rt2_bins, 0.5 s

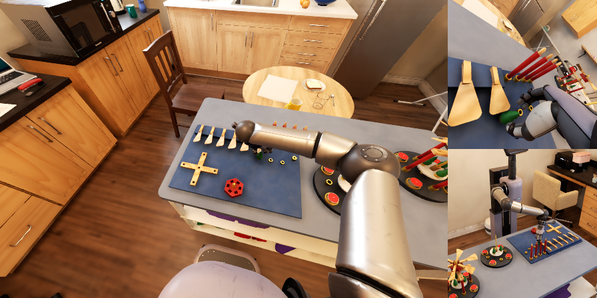R 534 -48 60, 0 0 -100, 57 -82 0, 36, tips 13 15 105, 20 64 105, 5 64 106, -8 33 55. Base. Camera 123 15 606, 58 13 -81, 23 -97 0

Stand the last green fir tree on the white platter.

0 128 128 111 128 128 128 198 128 136 128 128 121 128 128 119 128 128 128 128 128 128 128
